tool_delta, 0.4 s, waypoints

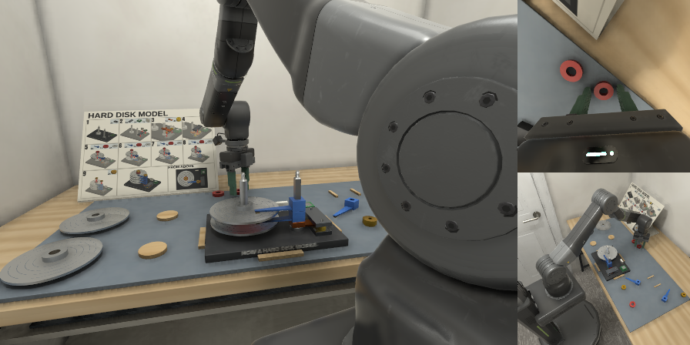R -66 239 758, 0 100 0, 58 0 81, 48. Base. Camera 261, -1 24 97, 100 3 0

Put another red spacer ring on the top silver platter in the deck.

R499499497500500500479 B500500500
